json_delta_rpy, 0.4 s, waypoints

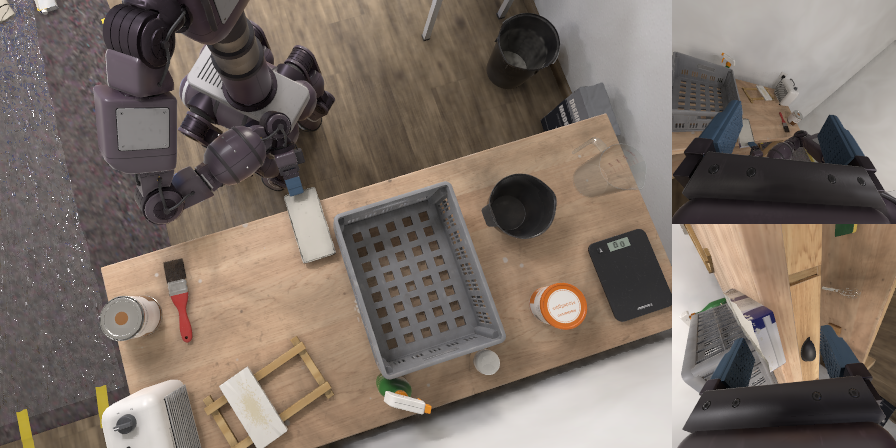R 400 -299 891, 59 -59 -55, -39 38 -84, 82. L 447 -13 1437, 26 -96 -7, -87 -27 41, 94. Camera 633 -509 2096, -6 14 -99, 89 46 1

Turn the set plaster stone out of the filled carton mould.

{"right": {"position": {"x": 2.8, "y": -19.7, "z": -0.9}, "rotation": {"roll": -11.9, "pitch": -11.5, "yaw": 0.8}, "grip": 0.70}, "left": {"position": {"x": -0.2, "y": -0.1, "z": 0.3}}}
